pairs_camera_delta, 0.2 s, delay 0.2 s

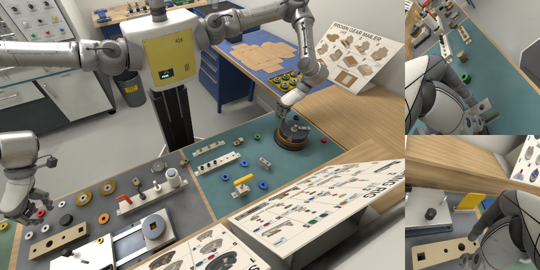R -495 245 575, 7 66 75, -28 73 -62, 10, tips 16 33 135, 17 71 136, 7 47 81, -11 43 71. L 394 -101 923, 6 66 75, 90 -36 24, 4, tips 16 -36 134, 17 -64 136, 7 -49 67, -11 -47 60. Camera 732, -6 -66 -75

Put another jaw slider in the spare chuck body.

R: position x=+0 y=+0 z=+0 grip=+1 thumb thumb_x=+0 thumb_y=+0 thumb_z=+0 index index_x=+0 index_y=+0 index_z=+0 middle middle_x=+0 middle_y=+0 middle_z=+0 ring ring_x=+0 ring_y=+0 ring_z=+0 | L: position x=+1 y=+1 z=-2 rotation rx=+0.1 ry=+0.0 rz=-0.1 grip=-4 thumb thumb_x=+2 thumb_y=-17 thumb_z=-5 index index_x=+3 index_y=+18 index_z=-7 middle middle_x=+0 middle_y=+1 middle_z=+0 ring ring_x=+0 ring_y=+1 ring_z=+0
